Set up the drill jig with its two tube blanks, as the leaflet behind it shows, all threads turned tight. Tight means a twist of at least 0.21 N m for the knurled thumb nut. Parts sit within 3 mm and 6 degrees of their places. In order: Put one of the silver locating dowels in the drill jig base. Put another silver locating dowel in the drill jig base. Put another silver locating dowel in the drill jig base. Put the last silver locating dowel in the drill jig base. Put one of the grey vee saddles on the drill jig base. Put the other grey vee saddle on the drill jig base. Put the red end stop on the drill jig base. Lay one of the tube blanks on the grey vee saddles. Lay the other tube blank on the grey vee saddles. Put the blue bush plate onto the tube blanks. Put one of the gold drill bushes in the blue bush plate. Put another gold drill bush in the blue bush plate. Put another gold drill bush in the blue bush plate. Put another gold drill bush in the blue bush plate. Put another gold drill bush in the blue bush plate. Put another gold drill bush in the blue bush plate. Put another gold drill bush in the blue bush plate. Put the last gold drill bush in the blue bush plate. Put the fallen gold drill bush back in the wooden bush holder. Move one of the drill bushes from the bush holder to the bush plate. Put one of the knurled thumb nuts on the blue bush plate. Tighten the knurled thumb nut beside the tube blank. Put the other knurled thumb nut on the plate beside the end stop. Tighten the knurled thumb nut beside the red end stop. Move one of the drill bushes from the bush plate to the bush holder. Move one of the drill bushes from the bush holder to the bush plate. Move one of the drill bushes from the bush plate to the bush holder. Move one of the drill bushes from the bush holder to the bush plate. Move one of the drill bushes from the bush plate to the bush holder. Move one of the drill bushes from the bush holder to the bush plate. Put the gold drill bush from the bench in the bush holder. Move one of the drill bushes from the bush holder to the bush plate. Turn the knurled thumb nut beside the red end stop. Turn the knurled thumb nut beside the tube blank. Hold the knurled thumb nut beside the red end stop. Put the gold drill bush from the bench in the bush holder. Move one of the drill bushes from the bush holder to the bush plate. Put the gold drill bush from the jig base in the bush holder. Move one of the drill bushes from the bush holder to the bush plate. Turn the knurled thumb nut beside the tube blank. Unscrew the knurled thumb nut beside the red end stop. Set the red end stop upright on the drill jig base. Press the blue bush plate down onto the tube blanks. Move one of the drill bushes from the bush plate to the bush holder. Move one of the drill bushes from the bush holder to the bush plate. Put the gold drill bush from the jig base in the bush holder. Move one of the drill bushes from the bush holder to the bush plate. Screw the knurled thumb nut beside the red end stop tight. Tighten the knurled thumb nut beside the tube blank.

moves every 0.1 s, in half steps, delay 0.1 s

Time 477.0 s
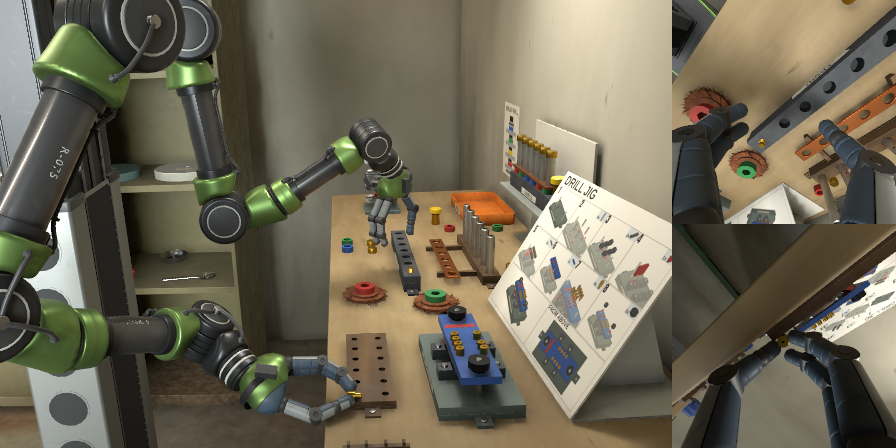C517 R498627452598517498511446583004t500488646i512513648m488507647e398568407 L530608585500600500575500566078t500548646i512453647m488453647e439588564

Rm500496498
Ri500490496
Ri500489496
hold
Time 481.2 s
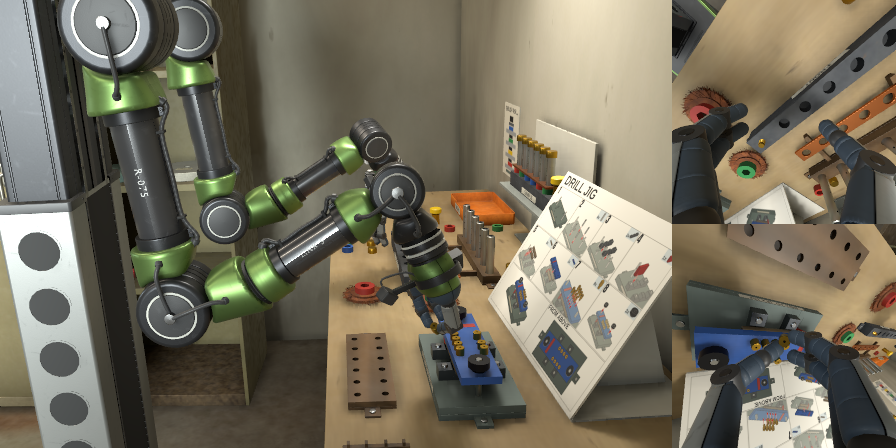C517 R536605465510589545452465581003t500491646i512513648m488510645e441588453 L530608585500600500575500566078t500548646i512453647m488453647e438588564

R564494527447426527500
R560498529446428521500
R557502528445430515500
R550506527450436510500
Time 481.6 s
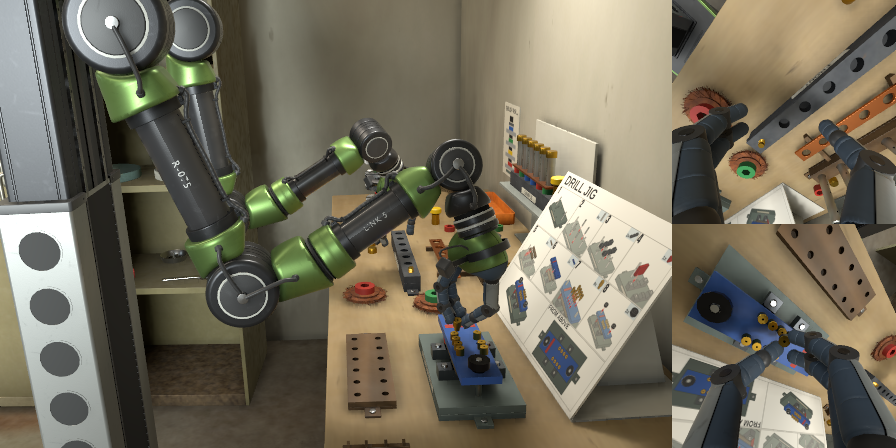C517 R546605468483597518428476565003t500491646i512513648m488510645e463583457 L530608585500600500575500566078t500548646i512453647m488453647e438588564

R542510522454444506500
R530516517464456504500
R518520509474468501500
R508520503
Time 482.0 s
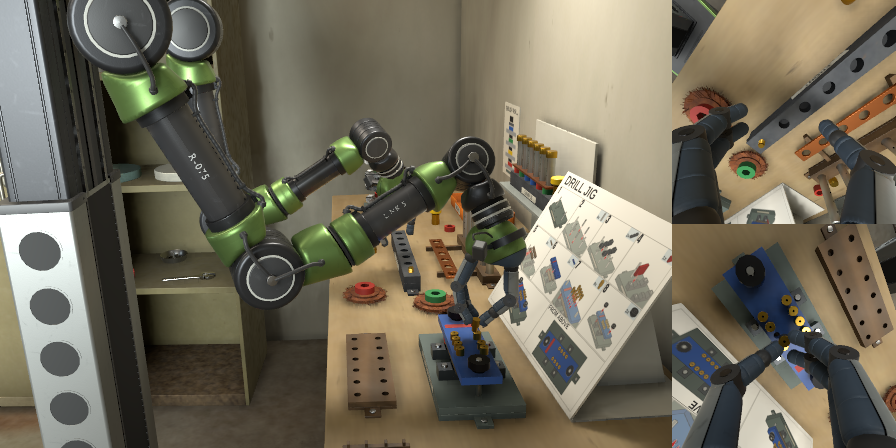C517 R552607471478597489412485546003t500491646i512513648m488510645e470580463 L530609585500600500575500566078t500548646i512453647m488453647e438588564

R503514501493490499500
hold
R497502499
hold
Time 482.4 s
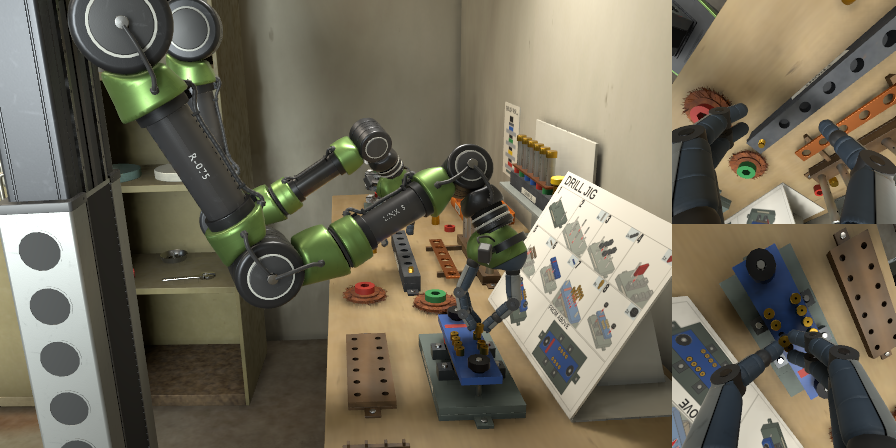C517 R553609471479596483410488541003t500491646i512513648m488510645e470580464 L530608585500600500575500566078t500548646i512453647m488453647e438588564

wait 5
Rm500505501
Rm500504501
Rm500504501
Rm500504500
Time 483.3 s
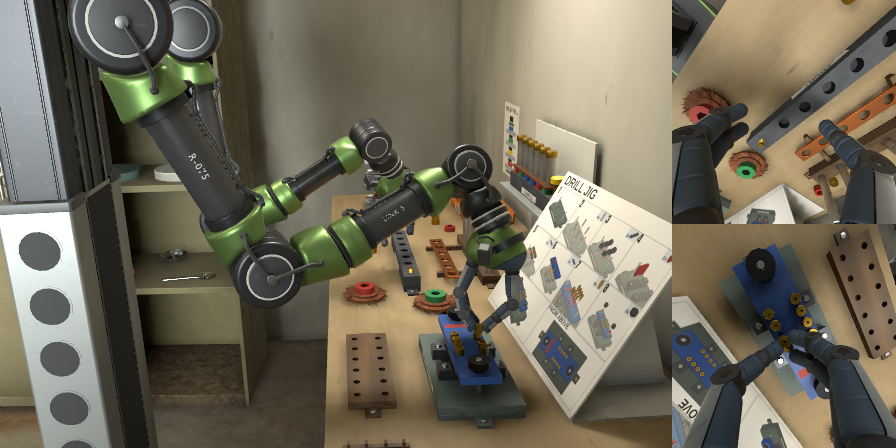C517 R553609471479596483410488541005t500491646i512513648m488513645e470580464 L530608585500600500575500566078t500548646i512453647m488453647e438588564

hold
Rm500504500
Rm500504501
hold
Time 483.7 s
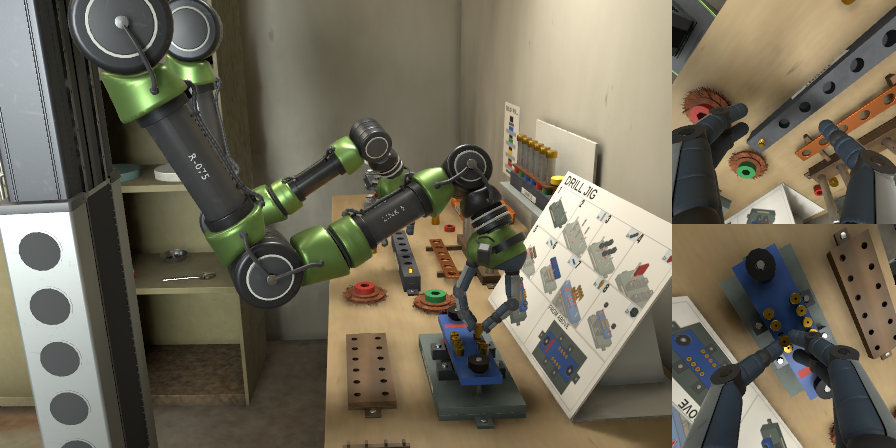C517 R553609471479596483410488541007t500491646i512513648m488517646e470580464 L530608585500600500575500566078t500548646i512453647m488453647e438588564

hold
Rm500504500
hold
Rm500504500
Rm500504500
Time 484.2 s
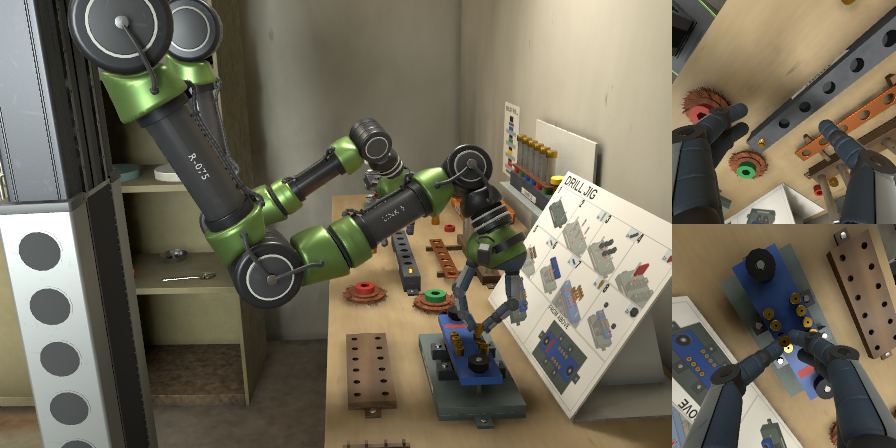C517 R553609471479596483410488541009t500491646i512513648m488522646e470580464 L530608585500600500575500566078t500548646i512453647m488453647e438588564

Rm500504500
Rm500505500
hold
hold
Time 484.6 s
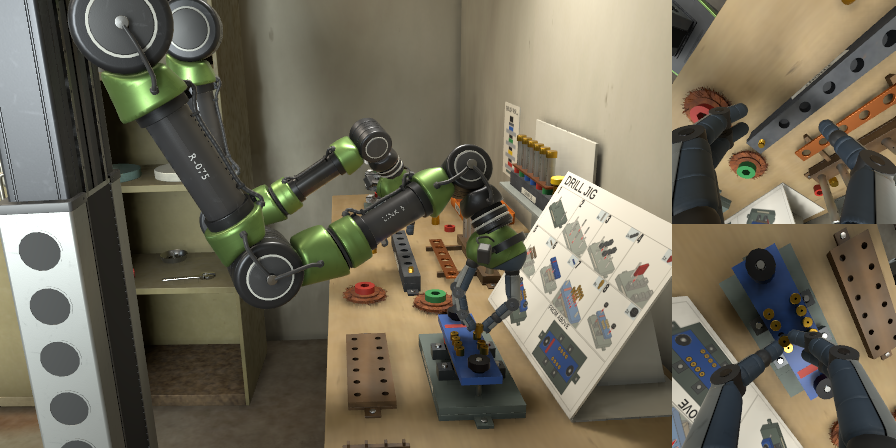C517 R553609471479596483410488541012t500491646i512513648m488527646e470580464 L530608585500600500575500566078t500548646i512453647m488453647e438588564

hold
R498504496497500499500
R500508496
R498514496
R499514498499500498500
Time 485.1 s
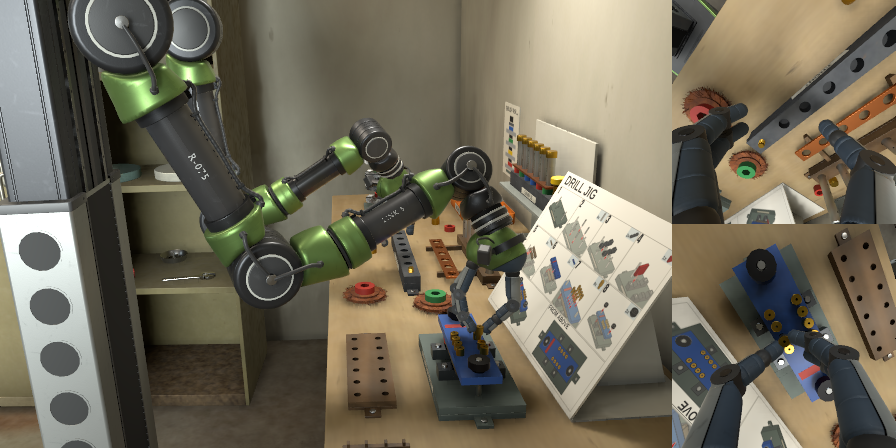C517 R553610471479596482410488541013t500491646i512513648m488529646e470580464 L530608585500600500575500566078t500548646i512453647m488453647e438588564

R499512498
R501506497
R499504498498500492500
R496502500498500486500
